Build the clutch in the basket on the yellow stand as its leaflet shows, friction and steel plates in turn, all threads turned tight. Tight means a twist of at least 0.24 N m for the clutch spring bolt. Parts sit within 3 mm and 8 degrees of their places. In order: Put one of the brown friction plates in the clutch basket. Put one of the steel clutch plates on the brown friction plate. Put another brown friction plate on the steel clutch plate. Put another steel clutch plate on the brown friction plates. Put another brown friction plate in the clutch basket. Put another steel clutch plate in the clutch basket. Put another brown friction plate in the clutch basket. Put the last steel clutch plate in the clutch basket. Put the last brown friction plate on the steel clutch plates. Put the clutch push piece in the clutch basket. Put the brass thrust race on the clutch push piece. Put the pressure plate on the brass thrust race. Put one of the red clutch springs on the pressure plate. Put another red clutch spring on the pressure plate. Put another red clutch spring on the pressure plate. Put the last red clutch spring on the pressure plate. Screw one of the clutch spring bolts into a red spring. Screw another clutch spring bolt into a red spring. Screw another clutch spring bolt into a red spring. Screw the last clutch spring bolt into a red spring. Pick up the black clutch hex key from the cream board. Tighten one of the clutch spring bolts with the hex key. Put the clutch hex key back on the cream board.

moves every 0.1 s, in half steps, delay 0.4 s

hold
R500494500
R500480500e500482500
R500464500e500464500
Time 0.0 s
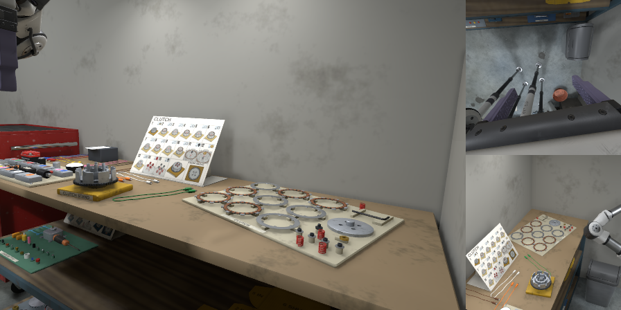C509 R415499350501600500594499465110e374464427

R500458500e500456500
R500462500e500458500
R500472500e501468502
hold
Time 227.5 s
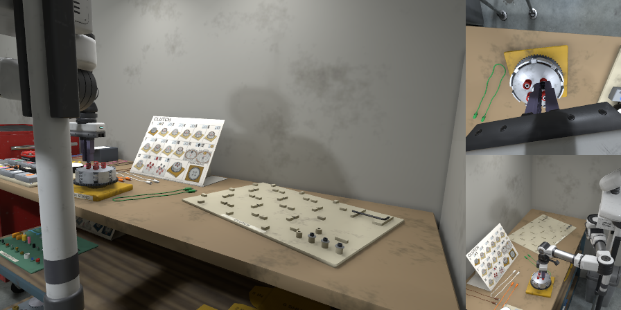C509 R377550498501600500406501533008e323486426

R500498500500610500500
R500498500500610500500e497512499
R500498500502610499500
R500498500502612499500
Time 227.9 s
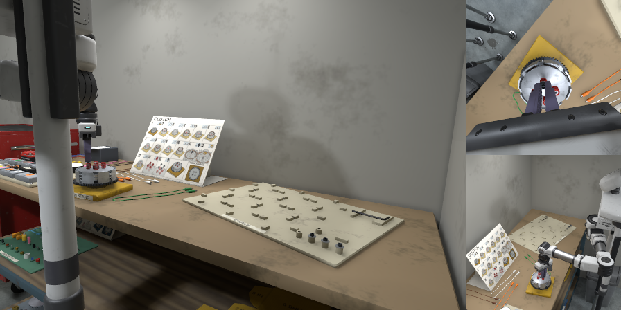C509 R377550498501600500460500592008e323488425

R500498500500612500500
R500498500500610500500
R500498500500610500500
R500498500502610499500e499508498
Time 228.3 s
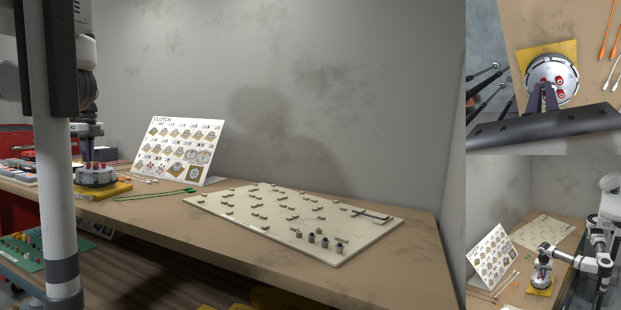C509 R377550498501600500541499591008e323490425

R500498500502610499500
R500498500502612499500
R500498500500604500510
R500498500500564500507
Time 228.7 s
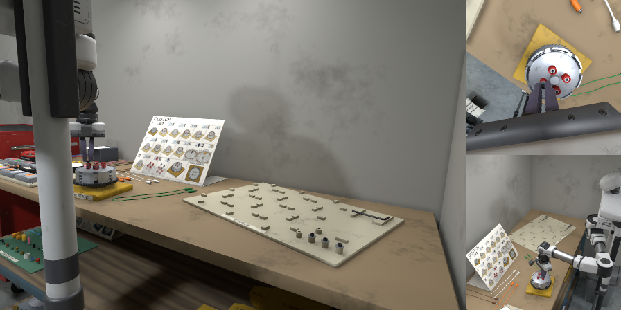C509 R377550498501600500595500532008e323490426

R500500500500524500500
hold
hold
hold
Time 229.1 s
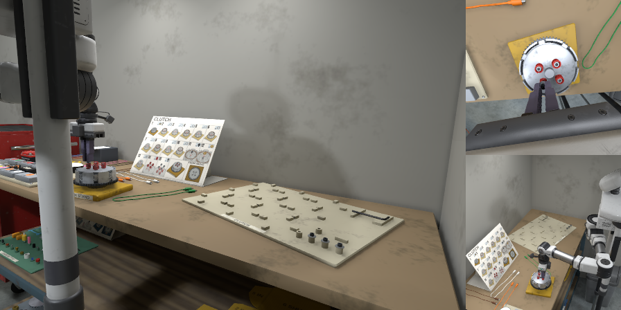C509 R377550498500600500590500457008e323491426

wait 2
R500500500500456500500e500504500
R500500500500414500500
R500500500500398500500
R500500500500398500500
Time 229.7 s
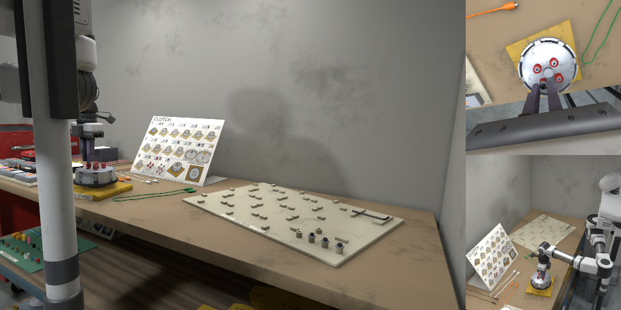C509 R377550498500600500588500453015e323491426

R500500500500398500500
R500500500497398499500
R500500500497398499500e501504502
R500500500500398500500
